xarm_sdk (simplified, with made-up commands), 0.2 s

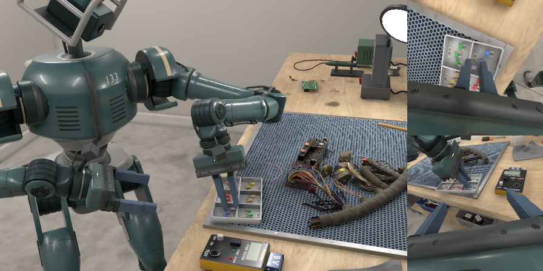R 463 9 107, 24 92 -31, 97 -26 0, 110. L 477 200 32, 32 7 -95, -54 -80 -24, 16. Camera 1310 -276 636, -81 41 -42, 46 89 -3
right.set_servo_cartesian([463.5, 9.3, 107.2, -179.8, -71.7, 75.0])
right.set_gripper_position(850)
left.set_servo_cartesian([476.9, 199.7, 32.4, -165.6, -12.6, -37.2])
left.set_gripper_position(121)

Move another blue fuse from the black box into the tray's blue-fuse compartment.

right.set_servo_cartesian([463.3, 9.3, 107.2, -179.8, -71.7, 75.1])
left.set_servo_cartesian([474.2, 211.2, 55.3, -165.7, -13.1, -37.2])
left.set_gripper_position(160)
